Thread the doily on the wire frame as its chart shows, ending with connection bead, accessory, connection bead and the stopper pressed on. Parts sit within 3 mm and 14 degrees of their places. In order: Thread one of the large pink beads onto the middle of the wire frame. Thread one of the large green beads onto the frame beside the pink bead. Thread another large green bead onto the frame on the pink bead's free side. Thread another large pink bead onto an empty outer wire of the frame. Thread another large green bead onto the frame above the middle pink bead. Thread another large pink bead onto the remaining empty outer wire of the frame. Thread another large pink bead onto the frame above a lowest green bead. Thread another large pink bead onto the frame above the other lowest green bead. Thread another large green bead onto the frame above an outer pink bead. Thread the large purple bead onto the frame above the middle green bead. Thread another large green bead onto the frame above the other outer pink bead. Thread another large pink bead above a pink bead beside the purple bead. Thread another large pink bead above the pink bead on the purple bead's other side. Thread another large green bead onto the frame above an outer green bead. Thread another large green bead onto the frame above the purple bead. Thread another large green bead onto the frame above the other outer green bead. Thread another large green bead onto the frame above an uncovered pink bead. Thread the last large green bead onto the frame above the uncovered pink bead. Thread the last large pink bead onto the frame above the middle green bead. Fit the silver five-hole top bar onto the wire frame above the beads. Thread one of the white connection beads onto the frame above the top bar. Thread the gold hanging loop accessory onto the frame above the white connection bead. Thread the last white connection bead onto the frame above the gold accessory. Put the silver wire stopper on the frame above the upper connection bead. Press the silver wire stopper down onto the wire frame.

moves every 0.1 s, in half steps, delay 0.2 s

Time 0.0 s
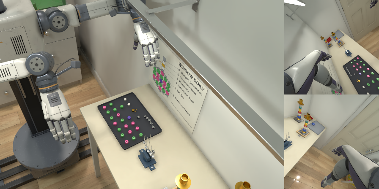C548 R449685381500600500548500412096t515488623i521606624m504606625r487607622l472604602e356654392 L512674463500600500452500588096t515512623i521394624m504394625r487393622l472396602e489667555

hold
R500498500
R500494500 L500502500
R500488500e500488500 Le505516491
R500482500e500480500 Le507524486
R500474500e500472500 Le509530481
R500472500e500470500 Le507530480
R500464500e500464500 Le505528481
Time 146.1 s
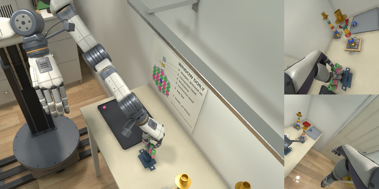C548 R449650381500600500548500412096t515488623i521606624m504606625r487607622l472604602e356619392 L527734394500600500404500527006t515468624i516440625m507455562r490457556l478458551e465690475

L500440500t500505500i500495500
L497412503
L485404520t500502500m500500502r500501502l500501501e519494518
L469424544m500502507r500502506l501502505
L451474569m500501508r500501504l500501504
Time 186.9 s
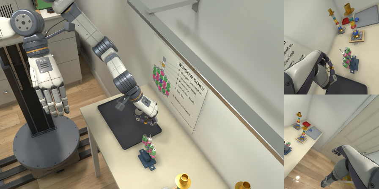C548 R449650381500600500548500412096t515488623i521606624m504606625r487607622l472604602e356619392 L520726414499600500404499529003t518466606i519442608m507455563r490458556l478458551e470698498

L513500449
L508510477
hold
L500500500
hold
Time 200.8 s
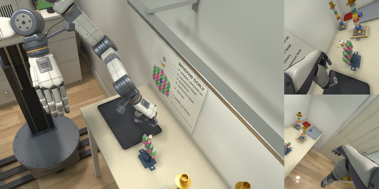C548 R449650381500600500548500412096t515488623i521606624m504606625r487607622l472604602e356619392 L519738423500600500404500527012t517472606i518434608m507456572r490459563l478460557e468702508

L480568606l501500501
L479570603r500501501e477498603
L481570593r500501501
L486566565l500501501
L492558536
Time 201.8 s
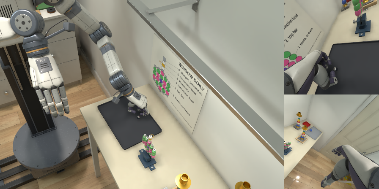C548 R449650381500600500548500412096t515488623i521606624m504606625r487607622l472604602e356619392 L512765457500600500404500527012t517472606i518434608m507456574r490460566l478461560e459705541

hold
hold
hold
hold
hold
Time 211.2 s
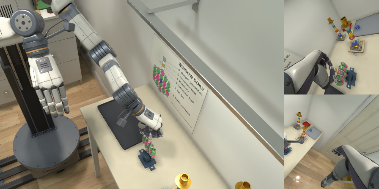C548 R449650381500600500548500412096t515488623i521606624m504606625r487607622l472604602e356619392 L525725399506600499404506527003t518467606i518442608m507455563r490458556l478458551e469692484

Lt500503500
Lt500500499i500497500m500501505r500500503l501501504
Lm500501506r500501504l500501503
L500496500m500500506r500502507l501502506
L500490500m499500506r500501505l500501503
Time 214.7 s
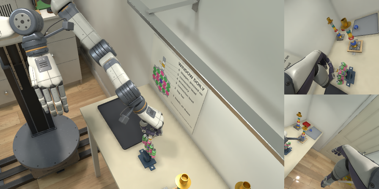C548 R449650382500600500548500412096t515488623i521606624m504606625r487607622l472604602e356619392 L524722398501600499404501528000t517460605i520449606m506456568r490459561l478460555e470690482

Lm500500497l500500498
Lm500499498r500499498l500500498
Lm500499498r500499498
Ll500499499
hold
hold
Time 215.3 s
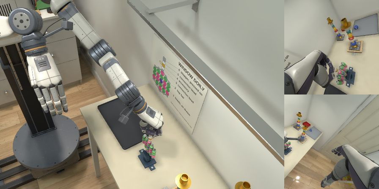C548 R448650382500600500548500412096t515488623i521606624m504606625r487607622l472604602e356619392 L524723399501600498404502528000t517459604i520449606m506455563r490458556l478459551e470690482

hold
L501520502t504478485i504520485
L501498502t502491496i501506496m500501503r500501502l501502502
L501474502t498513503i498483502m500501507r500502507l501503504
L500448500t497524504i496473503m500501511r500502509l501502507
L496424502t496525504i495474503m500501508l500501506
L487422506t500516502m500500504r500500504
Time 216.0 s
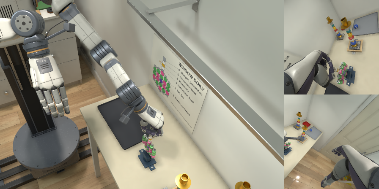C548 R450651381500600500548500412096t515488623i521606624m504606625r487607622l472604602e356619392 L525721399500600500404500528000t517464606i520442607m506456568r490459561l479460554e470690482

L467432510t501507500i499495500l500500502
L452450514t501502499e504502509
L448470516t500501499
L458482514
L473492507
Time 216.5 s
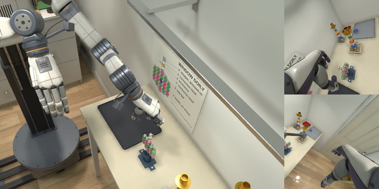C548 R449650381500600500548500412096t515488623i521606624m504606625r487607622l472604602e356619392 L518705401500600500404500528032t516485608i516421609m506457574r490460566l479461559e472687482

hold
L497500499
hold
hold
hold
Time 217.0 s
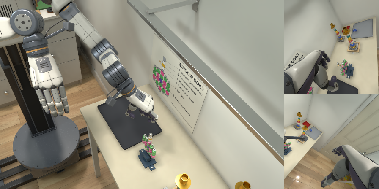C548 R449650381500600500548500412096t515488623i521606624m504606625r487607622l472604602e356619392 L513703402500600500404500528032t515486608i516421609m506457574r490460566l479461559e471689483

hold
hold
hold
hold
hold
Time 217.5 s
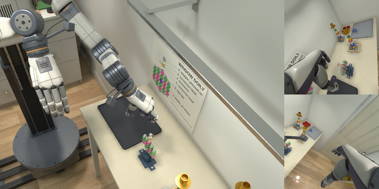C548 R449650381500600500548500412096t515488623i521606624m504606625r487607622l472604602e356619392 L514703402500600500404500528032t515486608i516421609m506457574r490460566l479461559e472689483

hold
hold
hold
hold
hold
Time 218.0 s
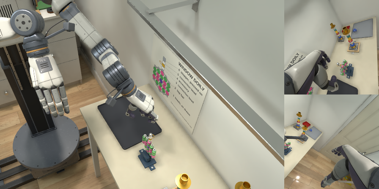C548 R449650381500600500548500412096t515488623i521606624m504606625r487607622l472604602e356619392 L514703402500600500404500528032t515486608i516421609m506457574r490460566l479461559e472689483

hold
hold
hold
hold
hold
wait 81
done
